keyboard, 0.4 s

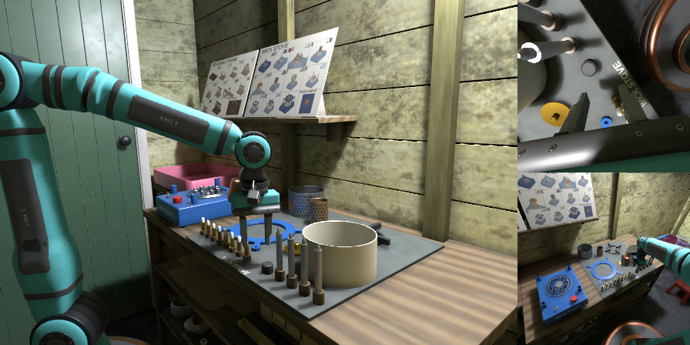R -18 313 774, -1 100 1, -98 0 -21, 46. Camera 391, -1 18 98, 100 4 0

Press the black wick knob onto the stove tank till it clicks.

> d12 f14 s16 q1
